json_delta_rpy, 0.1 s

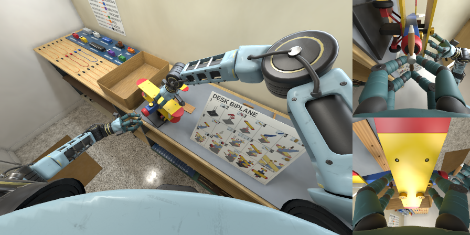R 544 98 199, 26 31 -91, -76 65 0, 73, tips 18 -44 131, 19 46 131, -19 46 131, -19 -46 131. L 451 230 129, 43 -90 0, -1 -1 100, 12, tips 19 14 130, 19 -14 130, -19 -5 130, -19 5 130. Base. Head 5 57. Camera 124 8 692, 54 4 -84, 8 -100 0

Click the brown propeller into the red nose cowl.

{"right": {"grip": 0.60, "thumb": {"thumb_x": 0.0, "thumb_y": 1.1, "thumb_z": 0.0}, "index": {"index_x": 0.0, "index_y": 1.7, "index_z": -0.1}, "middle": {"middle_x": 0.0, "middle_y": 2.1, "middle_z": 0.0}, "ring": {"ring_x": 0.0, "ring_y": -2.1, "ring_z": 0.0}}, "left": {"grip": 0.00}}
